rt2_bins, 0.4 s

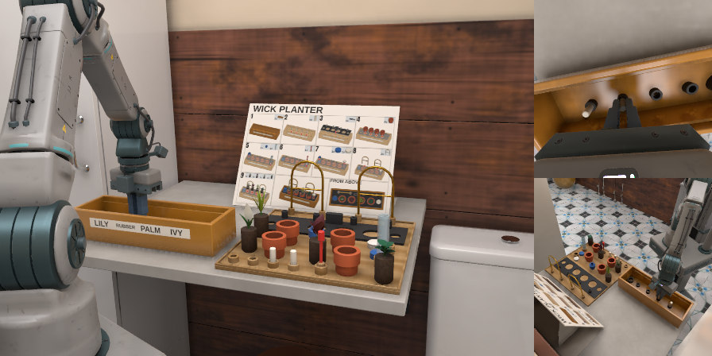R 428 315 45, 0 0 -100, 27 -96 0, 11. Camera -190 -641 427, 72 65 -25, 67 -75 -2

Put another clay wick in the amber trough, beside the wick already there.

0 128 128 127 128 128 128 200
